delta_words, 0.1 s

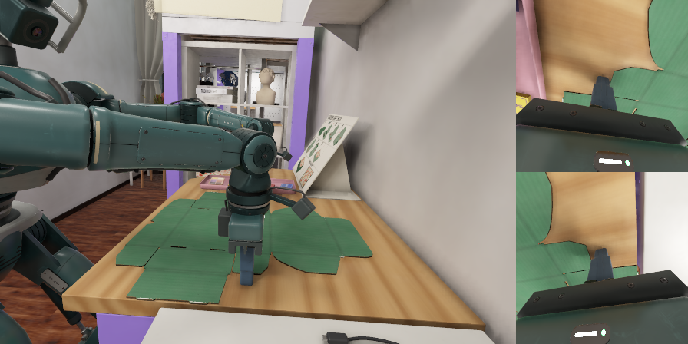R -5 273 414, 2 100 4, -4 4 -100, 0. L 10 273 818, -1 100 -2, -4 -3 -100, 0. Base. Camera 285, 1 23 97, 100 -5 0

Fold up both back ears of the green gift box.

R down 6 away 6 tipaway 0 L left 1 down 6 near 9 tipleft 1 B500500500
